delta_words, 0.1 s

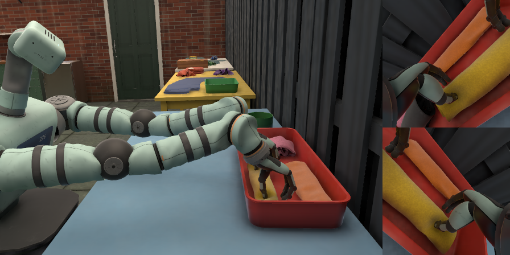R 195 389 686, -2 100 0, 100 2 -5, 31, tips 13 16 104, 18 60 106, 3 59 106. L 206 388 855, 0 100 0, -100 0 4, 30, tips 13 -17 104, 18 -59 105, 3 -59 105. Base. Camera 425, -1 29 96, 100 4 0

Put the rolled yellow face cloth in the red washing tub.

R right 1 tipaway 0 open 1t500500499i500500500m500500500 L right 1 near 1 tipaway 0 close 1t500498500i500500500m500500500 B500500500
